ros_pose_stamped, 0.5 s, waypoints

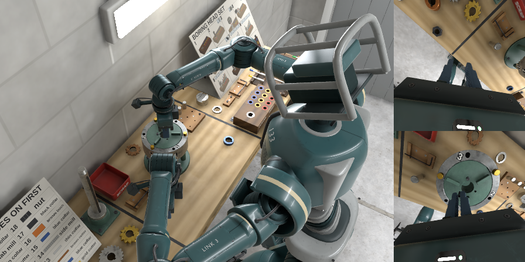R 488 27 181, 1 0 -100, 64 -77 1, 7. L 313 270 199, 0 0 -100, 52 -85 0, 30. Base. Camera -70 725 1219, 35 -55 -76, -85 -53 0
right_pose: {position: {x: 0.4879, y: 0.0268, z: 0.1812}, orientation: {x: 0.940, y: 0.340, z: 0.003, w: 0.004}}
right_gripper: {position: 0.0069}
left_pose: {position: {x: 0.3131, y: 0.2697, z: 0.1989}, orientation: {x: 0.962, y: 0.272, z: 0.001, w: 0.000}}
left_gripper: {position: 0.0297}
base: {forward: 0.0000, left: 0.0000, turn_left: 0.000}

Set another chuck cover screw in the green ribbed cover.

right_pose: {position: {x: 0.4856, y: 0.0232, z: 0.1723}, orientation: {x: 0.940, y: 0.340, z: 0.003, w: 0.004}}
right_gripper: {position: 0.0003}
base: {forward: -0.0002, left: -0.0001, turn_left: 0.000}
